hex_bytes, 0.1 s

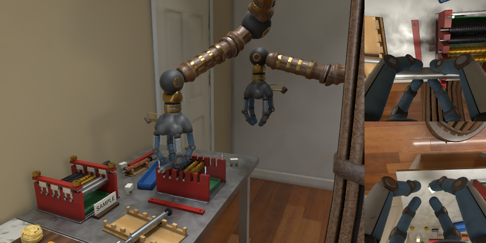R 327 328 1338, 1 100 0, -96 1 -26, 31, tips 0 -25 178, 26 0 179, 0 26 178, -26 0 179. L -40 389 1025, -1 100 -1, -25 1 97, 29, tips 0 26 176, 23 3 176, -3 -23 176, -23 -3 175. Base. Camera 1309, -1 23 97, 100 3 0

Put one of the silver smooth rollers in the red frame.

800800800800800800D718008008008008008008008008008008008006DB8647DB7D482A7DEEE1800800800800800800800800800800800800800800800
